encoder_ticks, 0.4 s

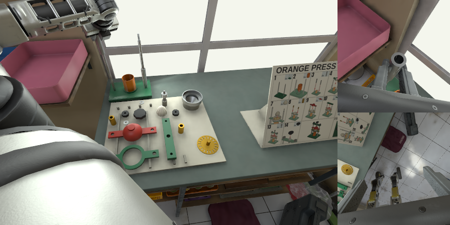R joints 124 33 -109 73 -63 99 -143, 505 -212 407, 0 0 -100, 0 -100 0, 110. L joints 87 90 -87 96 40 -88 -92, 382 668 287, 12 76 -64, 99 -16 0, 20. Torso joints 467. Base. Head 41 48. Camera 99 52 539, 50 44 -74, 66 -75 0
3463,2426,804,2880,1330,3171,423,110,3041,3076,1055,3144,2501,1050,1003,20,467,0,0,2048,2519,2594

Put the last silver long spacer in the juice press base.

3463,2426,804,2880,1330,3171,423,110,2925,3046,983,3111,2464,1168,1149,0,467,0,0,2048,2518,2594
